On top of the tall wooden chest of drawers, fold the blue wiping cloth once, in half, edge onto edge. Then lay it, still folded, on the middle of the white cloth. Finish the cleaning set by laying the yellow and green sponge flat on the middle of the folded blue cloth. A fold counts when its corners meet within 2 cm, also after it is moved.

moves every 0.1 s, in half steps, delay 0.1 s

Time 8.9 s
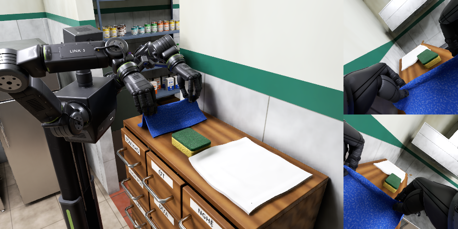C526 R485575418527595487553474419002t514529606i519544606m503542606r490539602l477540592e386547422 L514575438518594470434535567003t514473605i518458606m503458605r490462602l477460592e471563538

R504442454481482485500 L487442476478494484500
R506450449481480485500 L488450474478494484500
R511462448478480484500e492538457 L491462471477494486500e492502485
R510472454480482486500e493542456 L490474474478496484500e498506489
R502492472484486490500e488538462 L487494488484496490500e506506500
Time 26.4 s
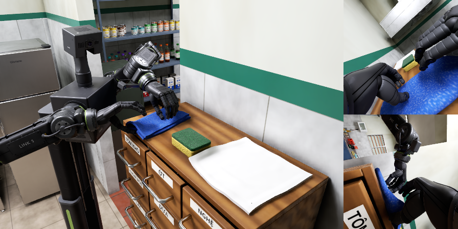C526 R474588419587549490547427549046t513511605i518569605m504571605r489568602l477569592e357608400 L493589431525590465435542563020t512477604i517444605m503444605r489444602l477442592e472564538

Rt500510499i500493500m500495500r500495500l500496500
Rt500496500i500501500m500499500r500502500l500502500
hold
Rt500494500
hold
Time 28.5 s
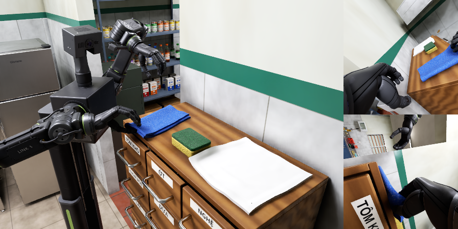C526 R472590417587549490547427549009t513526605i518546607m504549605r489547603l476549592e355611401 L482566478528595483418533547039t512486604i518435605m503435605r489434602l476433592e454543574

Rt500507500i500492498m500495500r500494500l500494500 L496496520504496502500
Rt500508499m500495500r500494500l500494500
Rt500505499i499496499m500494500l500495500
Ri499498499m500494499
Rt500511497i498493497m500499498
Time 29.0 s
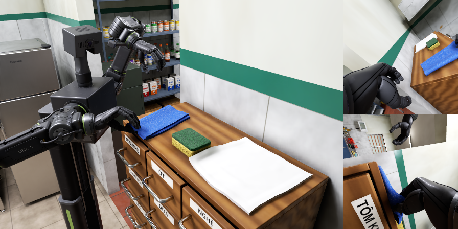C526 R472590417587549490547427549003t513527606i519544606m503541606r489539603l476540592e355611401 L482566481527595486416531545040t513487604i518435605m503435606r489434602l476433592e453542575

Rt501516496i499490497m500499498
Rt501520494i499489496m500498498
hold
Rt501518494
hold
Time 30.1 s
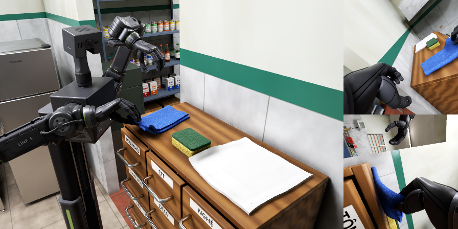C526 R476578420586549488548427548000t513530606i521542606m503542605r489538603l477540592e362604397 L481566482528595486416531545040t513487604i518435605m503435606r489434602l476433592e454542575

R560396538499508493500
R564394537501510492500
R566392536501510492500
R569394536501510492500e713502494
R573398532501512492500
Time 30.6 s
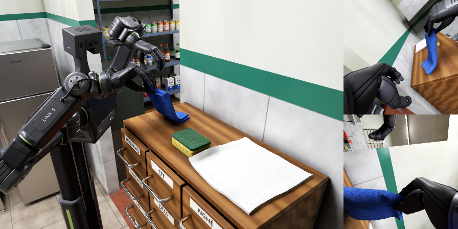C526 R490556427587546483548425545000t513530606i521542606m503542605r489538603l477540592e403605388 L482566481527595486416531545040t513487604i518435605m503434606r489434602l476433592e453542575

R583412515498512491500
R591430495498514491500
R599452467498514491500
R600470447499514490500
R601482436498514491500
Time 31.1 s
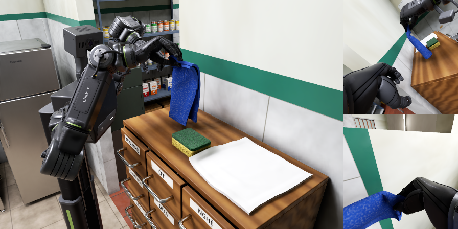C526 R511541423587541475548422540000t513530606i521542606m503542605r489538603l477540592e429600394 L482566482527595486416531545040t513487604i518435605m503435606r489434602l476433592e453542575

R593486440498514491500
R578488453496512493500
R556490470498510494500i496490496
R528494486
hold
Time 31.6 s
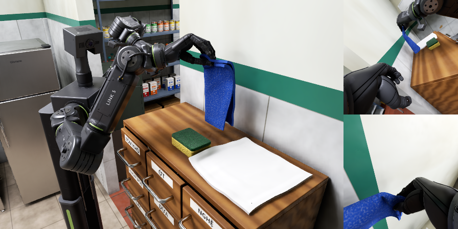C526 R527539412587538468548420537000t512530606i520542606m503542605r489538603l477540592e437600399 L482566482527595486416531545040t513487604i518435605m503434606r489434602l476433592e453542575

hold
R497498503499500498500
hold
hold
hold
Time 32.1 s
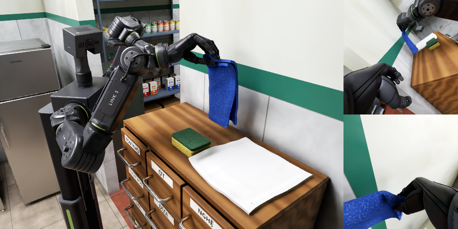C526 R527539412587537467547420537000t512530606i520542606m503542605r489538603l477540592e437600399 L482566481527595486416531545040t513487604i518435605m503434606r489434602l476433592e453542575

hold
hold
hold
hold
R497498503
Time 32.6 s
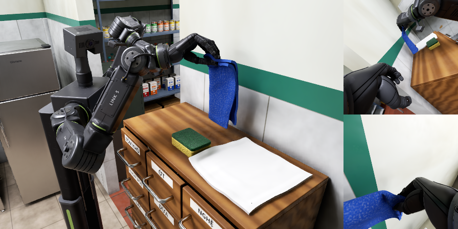C526 R527539412587537467547420537000t512530606i520542606m503542605r489538603l477540592e437600399 L482566482527595486416531545040t513487604i518435605m503434606r489434602l476433592e453542575

hold
hold
hold
Re492494497
Re479480492
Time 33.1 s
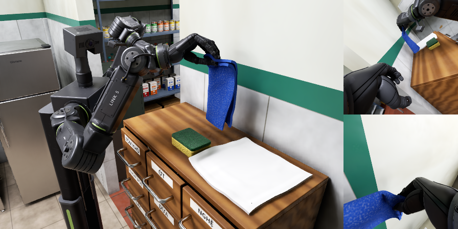C526 R527539412587537467547420537000t512530606i520542606m503542605r489538603l477540592e437600398 L482566482527595486416531545040t513487604i518435605m503434606r489434602l476433592e453542575

Re461466486
R495496504e453456486
Re453454488
Re454452493
Re456454496
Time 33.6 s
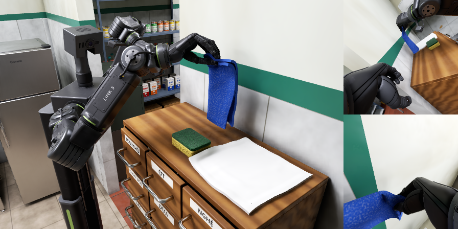C526 R527539412587537467547420537000t512530606i520542606m503542605r489538603l477540592e427591396 L482566482527595486416531545040t513487604i518435605m503434606r489434602l476433592e453542575

Re459456499
Re462456502
Re464456505
Re464454508
Re465454512
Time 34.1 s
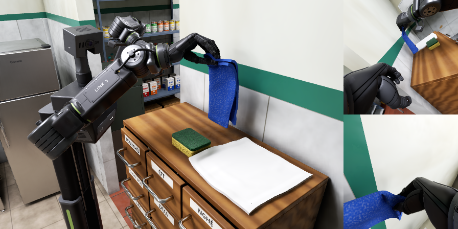C526 R527539412587537467547420537000t512530606i520542606m503542605r489538603l477540592e419581396 L482566482527595486416531545040t513487604i518435605m503434606r489434602l476433592e453542575

Re468452515
Re468450518
R497500503e475458517
R497500503e484474512
hold
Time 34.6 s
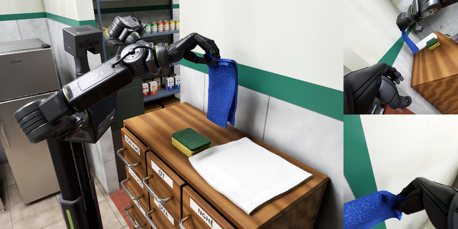C526 R527539412587536468547420537000t512530606i520542606m503542605r489538603l477540592e412572399 L482566482527595486416531545040t513487604i518435605m503434606r489434602l476433592e453542575

hold
hold
hold
hold
hold
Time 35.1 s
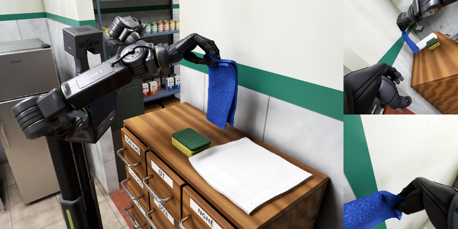C526 R527539412587537467547420537000t512530606i520542606m503542605r489538603l477540592e412571400 L482566482527595486416531545040t513487604i518435605m503434606r489434602l476433592e453542575

hold
R515500492
R534502478499502498500e532506504
R558504460e550502512
R576506450500504497500e562496523
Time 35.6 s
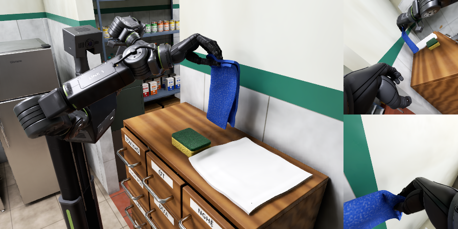C526 R531539410587536467547420537000t512530606i520542606m503542605r489538603l477540592e416571400 L481565482528595486416531545040t513487604i518435605m503435606r489434602l476433592e453542575

R587506442e573488535
R590506439499504498500e585494540
R588502439497504497500e601516539
R583498443499506496500
R568502451
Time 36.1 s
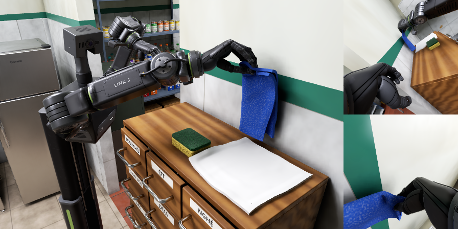C526 R552541395586536465548420536000t512530606i520542606m503542605r489538603l477540592e435573408 L482566482528595486416531545040t513487604i518435605m503434606r489434602l476433592e453542575

R552508462
R528508478500502497500
hold
R498498501
hold
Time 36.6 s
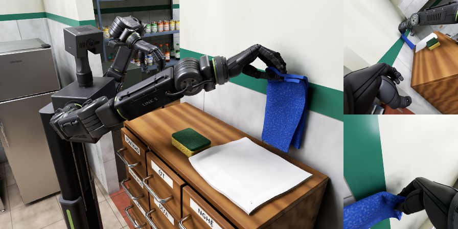C526 R560542389586535464547419535000t512530606i520542606m503542605r489538603l477540592e447579414 L482566482527595486416531545040t513487604i518435605m503434606r489434602l476433592e453542575

hold
R497500505
L500500503
hold
hold
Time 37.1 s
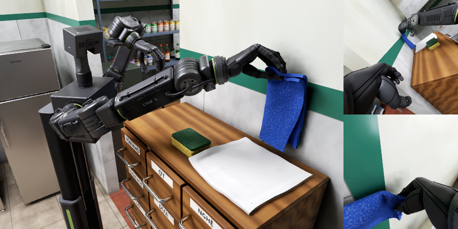C526 R560542389587534464547419535000t512530606i520542606m503542605r489538603l477540592e447579414 L482566482527595486416531545040t513487604i518435605m503434606r489434602l476433592e453542575

hold
hold
hold
hold
hold
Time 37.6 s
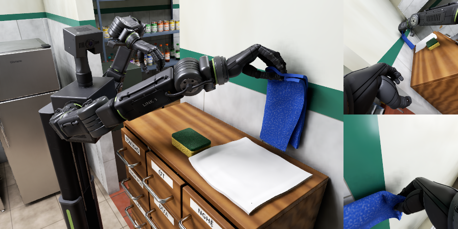C526 R560542389587534464547419535000t512530606i520542606m503542605r489538603l477540592e447579414 L482566482527595486416531545040t513487604i518435605m503434606r489434602l476433592e453542575

hold
hold
hold
R496502498499504498500
R499508493496508495500
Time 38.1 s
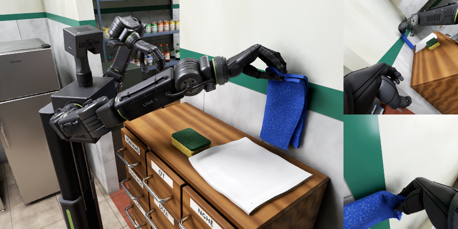C526 R560542389586534463547419535000t512530606i520542606m503542605r489538603l477540592e447579414 L482566482527595486416531545040t513487604i518435605m503434606r489434602l476433592e453542575

R502512487495512494500
R504512486493512492500
R497514487495510494500m501496498
R489520488
R475522490500500500500
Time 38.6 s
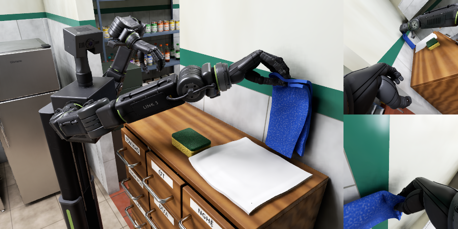C526 R561546385585529455546418534000t512530606i519542606m504542606r489538603l477540592e445579412 L482566482527595486416531545040t513487604i518435605m503434606r489434602l476433592e453542575

R465524491501496502500
R457524493504492505500
R454524496504490507500
R454530496504490510500
R454536496502490511500
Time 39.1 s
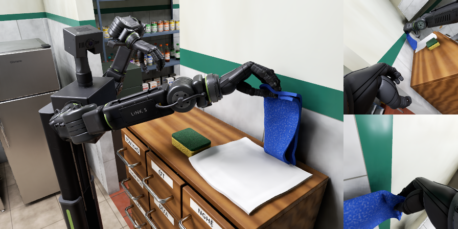C526 R554551382586532460547419535000t512530606i520542606m504542606r489538603l477540592e436581404 L481566481527595486416531545040t513487604i518435605m503434606r489434602l476433592e453542575

R455544494502488511500
R452548491501488513500
R450552485501488513500
R446556478500490516500
R445560474500490516500
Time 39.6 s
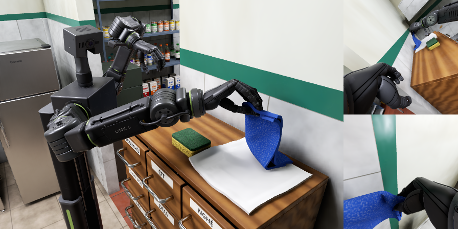C526 R544562379585541467551423538000t512530606i520542606m504542605r489538603l477540592e426590395 L482566482527595486416531545040t513487604i518435605m503434606r489434602l476433592e453542575

R447562472499490514500e458534476
R448560474499490514500
R451558474499492511500
R452554476501494510500
R455552476
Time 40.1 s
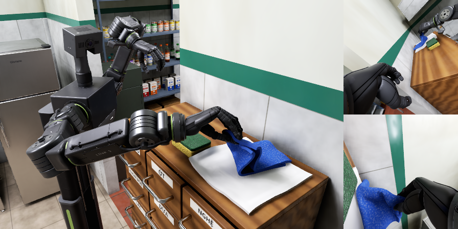C526 R532577372582550473557429542000t512530606i520543606m504542605r489538603l477540592e416598391 L482566482527595486416531545040t513487604i518435605m503434606r489434602l476433592e453542575

R456548477500498506500
R459544480500498503500
R463540482
R468536485
R479522492
